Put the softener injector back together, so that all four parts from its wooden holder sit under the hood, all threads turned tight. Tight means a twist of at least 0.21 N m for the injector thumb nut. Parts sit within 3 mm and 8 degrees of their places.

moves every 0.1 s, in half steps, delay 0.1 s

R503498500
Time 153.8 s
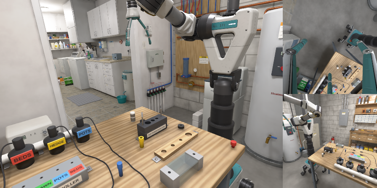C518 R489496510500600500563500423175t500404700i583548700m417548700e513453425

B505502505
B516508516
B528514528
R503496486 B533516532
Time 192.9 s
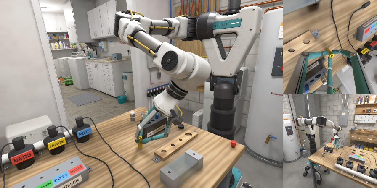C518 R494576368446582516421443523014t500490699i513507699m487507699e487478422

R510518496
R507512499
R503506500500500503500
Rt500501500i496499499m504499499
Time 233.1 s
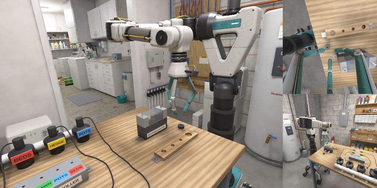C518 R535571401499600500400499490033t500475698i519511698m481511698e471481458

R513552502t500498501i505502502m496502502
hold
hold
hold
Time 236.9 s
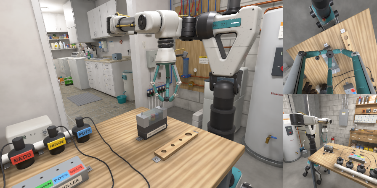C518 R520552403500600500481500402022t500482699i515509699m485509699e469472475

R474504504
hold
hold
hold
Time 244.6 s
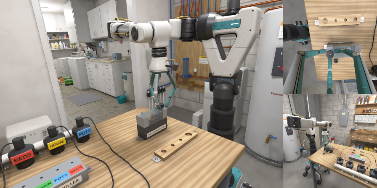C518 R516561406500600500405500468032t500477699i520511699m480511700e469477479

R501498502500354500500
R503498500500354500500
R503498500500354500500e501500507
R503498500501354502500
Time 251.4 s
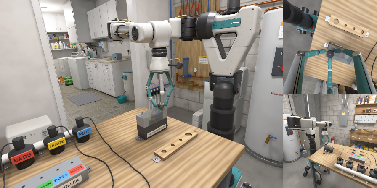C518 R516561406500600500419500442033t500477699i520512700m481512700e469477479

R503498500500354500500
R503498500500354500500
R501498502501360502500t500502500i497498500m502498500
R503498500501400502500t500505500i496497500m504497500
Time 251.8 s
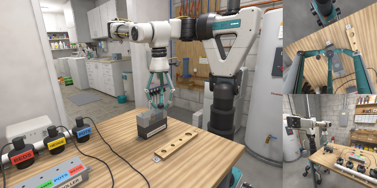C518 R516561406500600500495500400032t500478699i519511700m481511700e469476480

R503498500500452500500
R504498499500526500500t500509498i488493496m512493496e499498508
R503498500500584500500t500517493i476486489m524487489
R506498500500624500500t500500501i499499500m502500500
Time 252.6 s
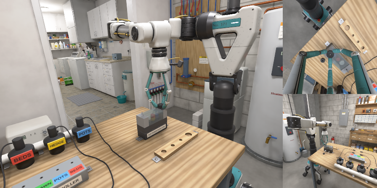C518 R516561406500600500437500422023t500483699i517507700m485510700e469476479

R502498499498648501500t500503499i493499498m505494498e499496508
R502498499500648500500i493500498m504494498
R502496499500648500500m505493498
R503498500500650500500t500505499i491500498m506493498
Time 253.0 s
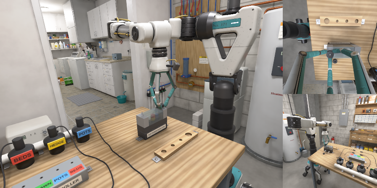C518 R516561405500600500400500492022t500483699i516507699m484509699e469476479

R503498500500650500500i491499497m508493497e499500508
R503498500498650501500t500506498
R503496500498650501500
R503496500498650501500t500505498i492500498m507493497e499498508
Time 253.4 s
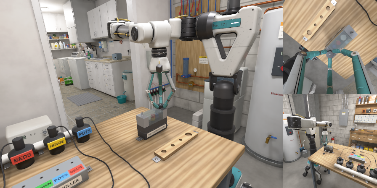C518 R516561405500600500427500568022t500483699i516507699m484509699e469476479

R503496500500650500500i491500498
R503496500500650500500t500506498i490499497m509492496
R503496500500648500500t500508498i488498497m511491496
R503496500500648500500i487497497e499498508
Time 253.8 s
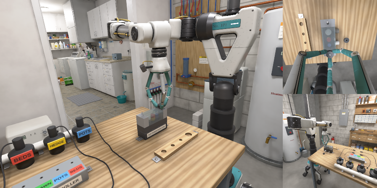C518 R516561405500600500510500600022t500483698i515508699m484509699e469477479

R503496500498648501500i487497496m511491495
R503496500498650501500i488498497
R503496500498650501500t500506498i490499497m509492496
R503496500500650500500i491499498m508492497e501500507
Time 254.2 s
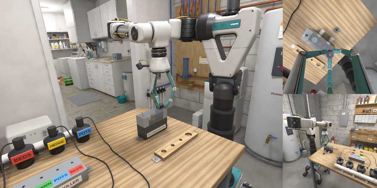C518 R515561405500600500572500569022t500483699i515508700m484509699e469476479

R503496500500650500500t500505499
R503496500500650500500i492499498
R503498500500650500500m508493497e499502511
R503498500498650501500t500504499i494500498m507494497
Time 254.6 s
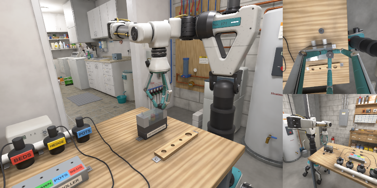C518 R515561406500600500599500484022t500483699i515508700m484509699e469477479

R503498500498642501500t500503499i495500498m505495497
R504496499498604501500i496501499m505495498
Rt500502499
R503496500500524500500t500504499i492499498m508493497
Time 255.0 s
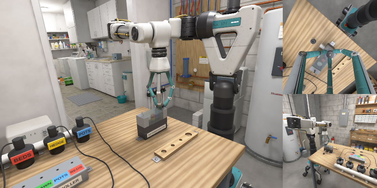C518 R516561406499600500570500428023t500483699i516509700m484509699e469477479

Rt500506498i491498497m509492496
Ri490497497m510492496
Ri491498497
R502496499500494500500t500503500i496499499m505496499
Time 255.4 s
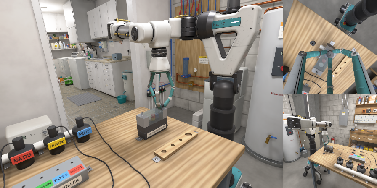C518 R516561406500600500567500426022t500483699i515508699m484509699e469477479

R502498499500482500500t500499500i500500501m499500500
R502498499500454500500t500499500i501501500
R502498499500416500500t500498500i501501500m498501500
R502498499500382500500t500498500i502501499m498501500e501494507
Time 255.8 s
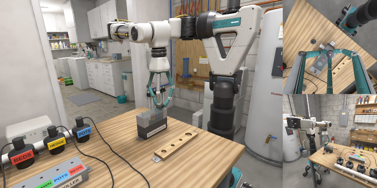C518 R515561406500600500581500441026t500481699i517510700m483509699e469478480

R503498500500364500500t500497500m498502500
R504498499501356502500t500498500m499501500
R504498499501354502500i501500500e500498503
R503498497501352502500i501501500
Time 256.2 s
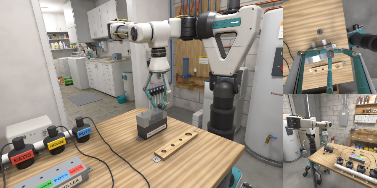C518 R515561406500600500600500503030t500479699i519510699m481511699e469477480

R503498497500354500500t500499500i501501500m499501500
R504496499500354500500e499498508
R504498499500354500500
R504498499500352500500
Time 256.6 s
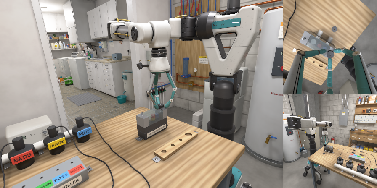C518 R515561405500600500567500574032t500478699i520511699m480511699e469477479

R506498500500352500500e501498507
R504498502500352500500
R504498502500354500500t500499500
R504498502501354502500
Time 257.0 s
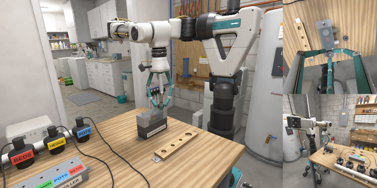C518 R516561405500600500492500600032t500478699i520511699m480511699e469476479

R503498500501354502500e500498506
R504498499500352500500
R504498499500352500500
R504498502500352500500
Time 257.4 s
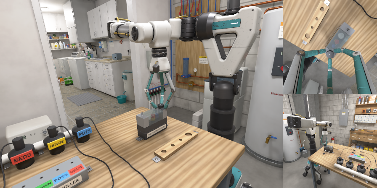C518 R516561405500600500423500563033t500477699i520511699m480511699e469476479

R503498503501354502500e499498508
R504498502501354502500
R503498500501354502500
R503498500502352499500
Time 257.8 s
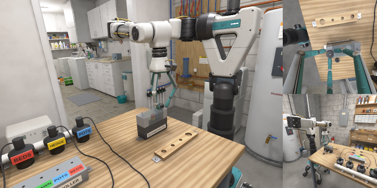C518 R516561406499600500401499488033t500477699i520511699m480511699e469476479

R501498502502352499500e501502510
R501498502502354499500
R503498500500354500500
R503498500500354500500e501498507
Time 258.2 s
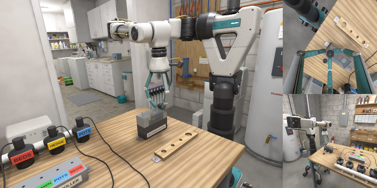C518 R516561406500600500440500420033t500477699i520511699m480511699e469476479

R503498500500352500500
R502496499500378500500t500504500i496498500m504498500
R503498500501422502500
R503498500501490502500t500504500m504498500
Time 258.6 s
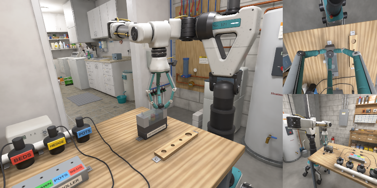C518 R516561406500600500511500401029t500479699i518510699m482510699e469476479

R503498500500558500500t500503499i495497498m505497498
R503498500500608500500t500511496i484491494m516491494e501502507
R503498500498636501500t500516494i478488491m522487491
R504498499498644501500t500517494i476488490m522485490
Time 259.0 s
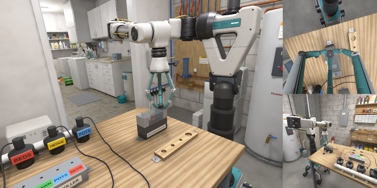C518 R516561406500600500483500402022t500483698i516507699m486510699e469477479

R504498499498648501500t500513496i478492492m517486492
R504496499500648500500e500496506
R504496499500650500500i478494492
R504496499500650500500
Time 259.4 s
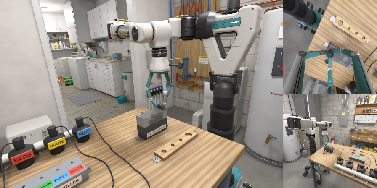C518 R516561406500600500417500444021t500484698i516507699m486510699e469477479

R504496499498650501500
R503496500498650501500e499496508
R502496499498650501500
R502496499500648500500
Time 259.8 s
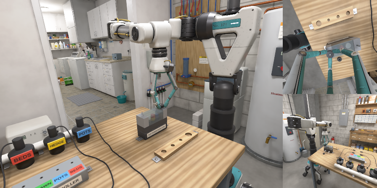C518 R516561405500600500403500523021t500483698i515507698m486509699e469477479

R502496499500648500500
R502496499500648500500e499500508
R503496500498650501500i479494492m518486492
R503496500498650501500
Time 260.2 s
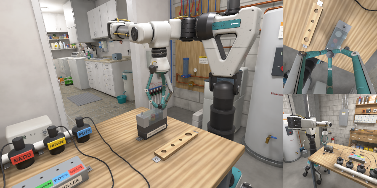C518 R516561405500600500459500591021t500483698i515508698m485509699e469476479

R503496500498650501500e501500507
R503496500500650500500i478493492m520486491
R503496500500650500500
R503496500500650500500
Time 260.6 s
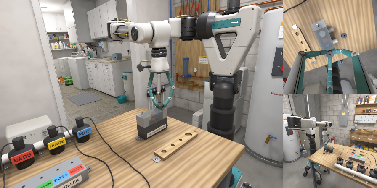C518 R515561405500600500539500592021t500483698i515508698m485509699e469477479

R503496500498648501500
R503496500498648501500e501496507
R503496500498648501500
R503496500500650500500
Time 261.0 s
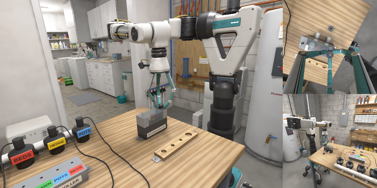C518 R515561406500600500594500535021t500483698i515508698m485509699e469477479

R503496500500650500500e499496508
R503496500500650500500
R503496500500650500500
R503496500500626500500t500516495i474491490m523484490
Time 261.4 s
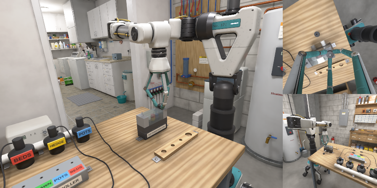C518 R515561406500600500594500465021t500484698i515508698m485509699e469477479

R503496500500582500500t500518494i472490489m526483488
Rt500519493i470489488m527482487
Rt500518494i471490488m526482487
Rt500517494i472490489m525482488
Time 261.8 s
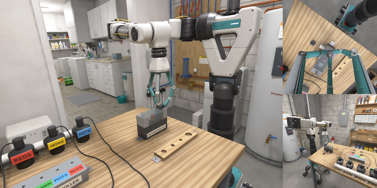C518 R516561406500600500568500427020t500484698i514508698m485509699e469477479

Rm525483488
R502496499500498500500t500513496i479493492m519487492
R502496499500488500500t500504499i493497498m507496498
R502498499500472500500t500499500i501500500m499500500
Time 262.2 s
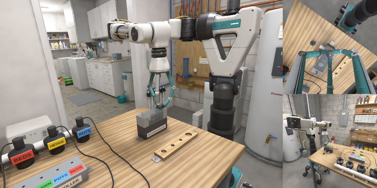C518 R516561406500600500568500427021t500484698i515508698m485509699e469477479

R502498499500434500500t500499500i501501500m499501500e501498507
R502500499500398500500t500499500i501501500m498501500
R503498500501370502500t500499500
R503500500501358502500e498496507
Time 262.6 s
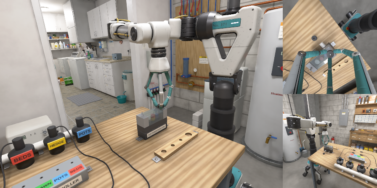C518 R515561406500600500594500465026t500482698i517511699m482510699e469477480

R504498499500352500500i500499499
R503498497500352500500
R504498499500352500500i501500500m499501500e499498508
R503498500500352500500
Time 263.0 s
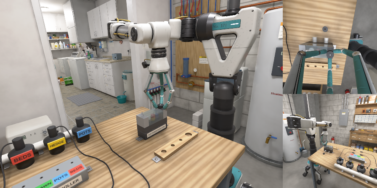C518 R515561405500600500594500535027t500481698i517510698m482510699e469477479

R504498499500350500500
R504498499501350502500t500499500i501500500
R504498499500350500500t500498500e501500504
R506498500500352500500t500497501i501501500m499500500
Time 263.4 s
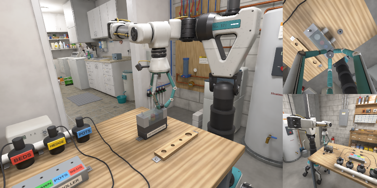C518 R515561405500600500529500596029t500480698i519510699m481511699e469477479

R506498500500352500500
R504500502500352500500
R503498500500352500500e499498508
R503496500500352500500
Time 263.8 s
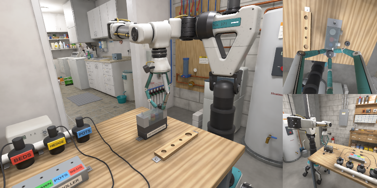C518 R516561405500600500460500591032t500478699i519511699m480511699e469477479

R503496500500350500500t500499500
R504496502500350500500e501500510
R504498502500350500500
R504498502500352500500
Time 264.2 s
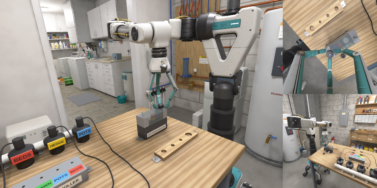C518 R516561405500600500406500533032t500477699i519511699m480511699e469477479

R504500502500352500500
R501498502500352500500e501500510
R500498500500352500500
R503498500501352502500
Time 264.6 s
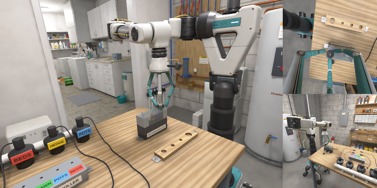C518 R516561406500600500411500454032t500477699i519511699m480511699e469477479

R503498500501352502500e500500506
R503498500501358502500
R502498499500396500500
R503498500500440500500
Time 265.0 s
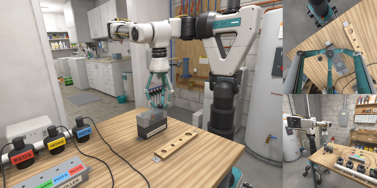C518 R516561406500600500478500403032t500477699i519511699m480511699e469477479

hold
Rt500502500i499499500m502499500
Rt500504500i497498500m504498500
hold
